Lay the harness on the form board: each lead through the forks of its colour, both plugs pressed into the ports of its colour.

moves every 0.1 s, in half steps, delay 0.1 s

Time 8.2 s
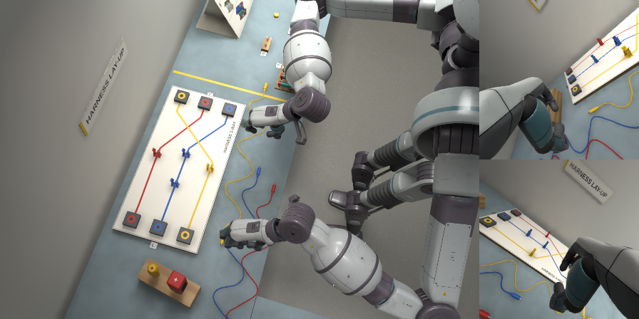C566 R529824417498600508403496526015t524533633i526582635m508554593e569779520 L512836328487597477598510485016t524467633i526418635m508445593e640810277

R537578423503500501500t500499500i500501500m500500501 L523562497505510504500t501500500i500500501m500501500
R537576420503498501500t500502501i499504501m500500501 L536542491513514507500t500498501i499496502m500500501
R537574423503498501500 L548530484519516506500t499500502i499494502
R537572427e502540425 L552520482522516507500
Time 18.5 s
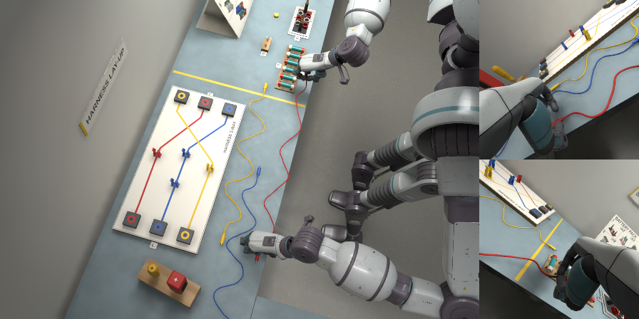C566 R576858497497599512404494527000t523547633i528567636m509554586e652781587 L529873332492599491597506476014t524466634i526418635m508445593e663816283

L500516500
hold
hold
hold
Lt501500500
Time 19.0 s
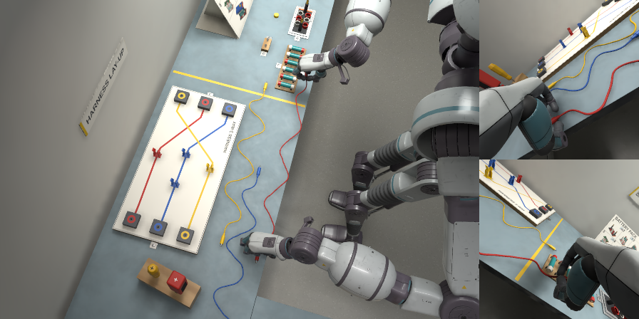C566 R576858497497599512404494527000t523547633i528567636m509554586e652781587 L529875332492599491597506476013t524465633i526418635m508445593e663817284

R500500500
Lt500496500i500503500
Lt500495500i500505500
hold
Li500505500
Li500505500
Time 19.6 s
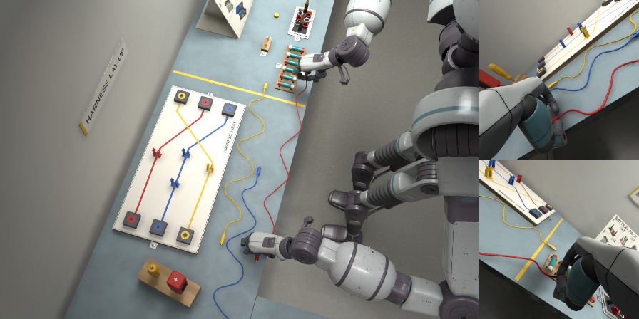C566 R576858498497599512404494527000t523547633i528567636m509554586e652781587 L529875332492599491597506476007t524461633i526422635m508445593e663817284

Li500505500
Lt500497500i500505500
Lt500496500i500505500
Lt500496500i500505500
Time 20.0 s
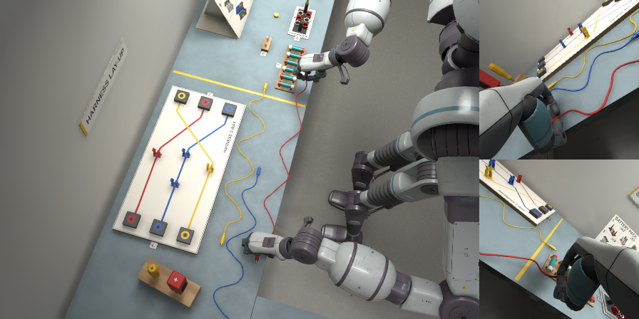C566 R576858498497599512404494527000t523547633i528567636m509554586e652781587 L529875332491599491597506476003t524460633i527427635m508445593e663817284

Lt500496500i500505500
Lt500496500i500505500
Lt500501500i500500501
Lt500499499i500501499m500500499
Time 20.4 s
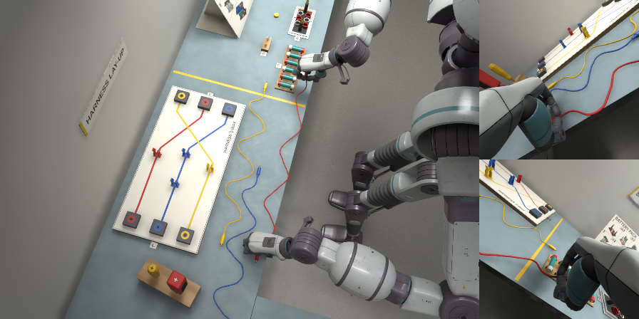C566 R576858498497599512404494527000t523547633i528567636m509554586e652781587 L529875332491599491597506476000t524455633i527432635m508445593e663817284

Lt501496498i501504498m500500496
hold
Lm500500496
Lm500500496
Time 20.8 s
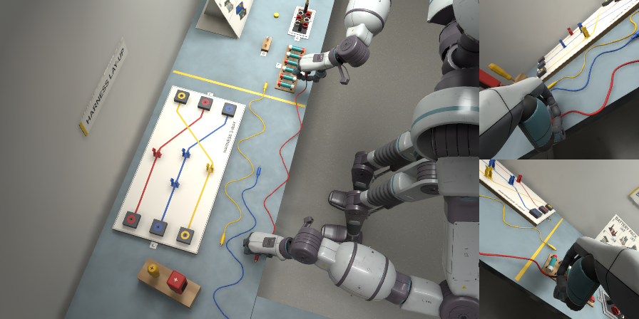C566 R576858497497599512404494527000t523547633i528567636m509554586e652781587 L529875332491599491597506476000t524455633i528433635m508445590e663817284

Lt501496498i501504498m500500496
Lt501495498i501505498m500500496
Lm500500496
R498500501 L500500500t501494498i501506497m500500498
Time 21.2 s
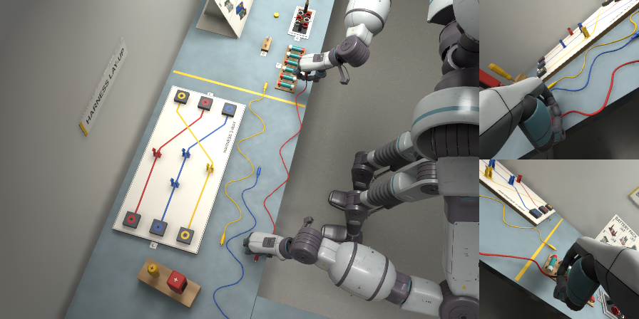C566 R576858497497599512404494527000t523547633i528567636m509554586e652781587 L529875332491599491597506476000t524454633i528433635m508445585e663817284

R496500502 L500498500i501507497m500500501
R494500501 L500496500t501493497i501507496
R492500502 L500492500t501492497i501508496
R490500503 L500488500i501509495m500500499
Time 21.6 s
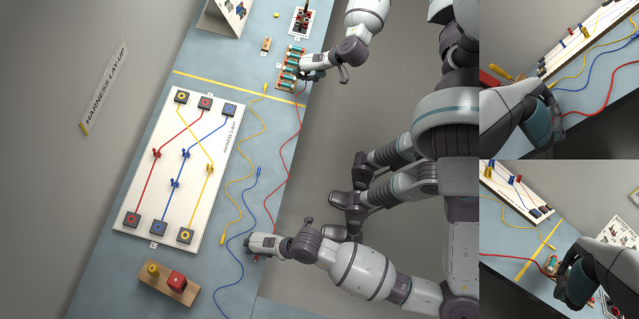C566 R576858498497599512404494527000t523547633i528567636m509554586e652780587 L529875332492599491597506476000t524454633i528434635m508445584e663817284

R488500504 L500486500t501494498i501506497m500500498
R487500505 L500484500t501497499i501504498
R484498504 L499482498m500500501
R477492507501500502500 L495470496i500504498m500500503
